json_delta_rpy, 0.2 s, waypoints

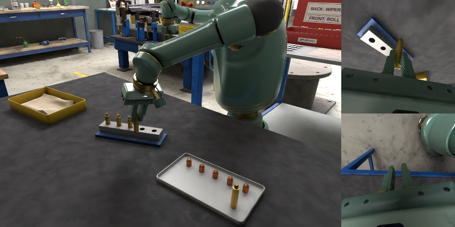R 420 -238 194, 1 0 -100, -94 35 -1, 16. L 412 487 121, 29 -22 -93, 84 52 14, 15. Base. Camera 204 1190 486, 13 -89 -44, -99 -14 0

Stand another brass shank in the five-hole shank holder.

{"right": {"position": {"x": 0.2, "y": 0.0, "z": -0.3}}, "left": {"position": {"x": -1.6, "y": -18.2, "z": 0.9}, "rotation": {"roll": -6.7, "pitch": -2.8, "yaw": 2.7}, "grip": 0.00}, "base": {"forward": 0.0, "left": 0.1, "turn_left": 0.0}}
